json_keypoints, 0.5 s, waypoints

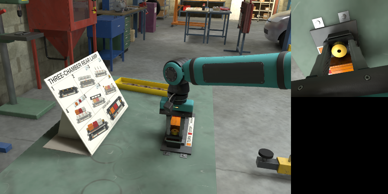R 340 -391 71, 0 0 -100, 92 -39 0, 34. Camera 604 386 546, -18 -90 -39, -98 18 3
{"arm": {"points": [340.6, -391.8, 191.5, 315.3, -380.8, 71.6, 365.1, -401.9, 71.4]}}

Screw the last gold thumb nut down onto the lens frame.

{"arm": {"points": [340.7, -391.4, 217.7, 315.4, -380.7, 97.8, 365.4, -401.2, 97.6]}}
